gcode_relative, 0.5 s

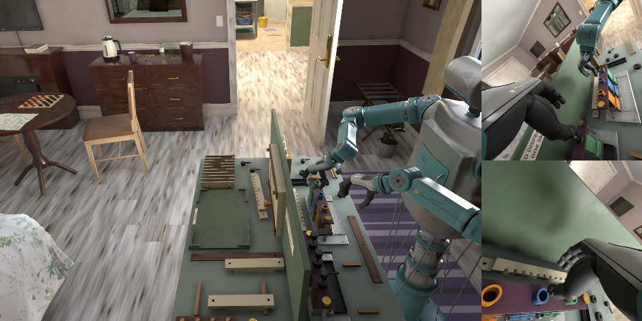R 502 -143 179, 0 1 -100, 89 -46 0, 42, tips 15 18 124, 21 75 125, 4 76 125. L 440 152 339, 13 -16 -98, -63 75 -21, 49, tips 15 -15 124, 21 -79 125, 4 -79 125. Base. Camera 808 1016 1050, 1 -84 -54, -100 0 -2

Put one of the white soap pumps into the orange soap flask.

T1 G91 G1 X25.5 Y-133.0 Z21.7 A-0.1 B0.0 C-12.5 S42.3
T2 G91 G1 X0.0 Y0.0 Z0.0 A0.0 B0.0 C0.0 S49.0
